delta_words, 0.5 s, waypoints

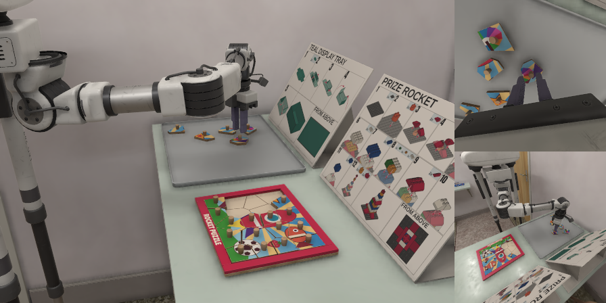R 27 473 1248, 0 100 0, 66 0 -75, 24. Base. Camera 526, -1 41 91, 100 2 0

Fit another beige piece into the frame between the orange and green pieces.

R right 1 down 26 near 3 tipaway 0 B500500500
